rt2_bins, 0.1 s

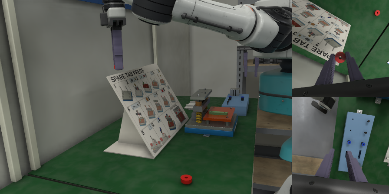R 360 -301 177, 0 0 -100, 91 42 0, 34. L 421 442 299, 1 1 -100, -88 48 0, 29. Base. Camera -244 907 370, 74 -64 -22, -66 -75 -6

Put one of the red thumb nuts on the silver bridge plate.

0 128 128 128 128 128 128 187 128 108 124 128 128 133 253 128 128 128
